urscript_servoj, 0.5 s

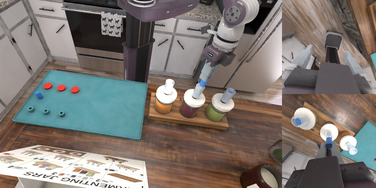R joints 5 31 25 81 -1 42 1, 504 -234 256, 1 -1 -100, -10 -100 1, 20. L joints -6 10 26 111 0 34 7, 385 152 299, 0 0 -100, 0 -100 0, 94. Torso joints 971. Base. Camera 664 -715 641, -46 45 -76, 63 77 8
servoj([0.0957, 0.5467, 0.4394, 1.4188, -0.0145, 0.7273, 0.0144]) # right
rq_move(201) # right
servoj([-0.1128, 0.1681, 0.4464, 1.9422, -0.0026, 0.5849, 0.1149]) # left
rq_move(0) # left
set_torso([0.971])
set_base([0.000, 0.000, 0.0000])

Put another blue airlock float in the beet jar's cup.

servoj([0.0977, 0.5493, 0.4440, 1.4210, -0.0124, 0.7159, 0.0108]) # right
rq_move(225) # right
servoj([-0.1126, 0.1686, 0.4463, 1.9417, -0.0018, 0.5854, 0.1141]) # left
set_base([0.000, 0.000, 0.0002])
